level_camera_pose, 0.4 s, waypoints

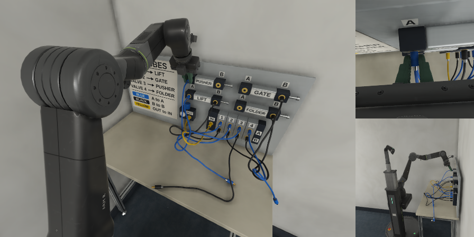R 47 275 648, 20 89 41, 89 0 -45, 13. Base. Head -63 37. Camera 1417, 0 60 80, 100 0 0
R512569412520589541589500455013 B500500500 E500500

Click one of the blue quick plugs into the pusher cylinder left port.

R512569412520589540590500455032 E501500
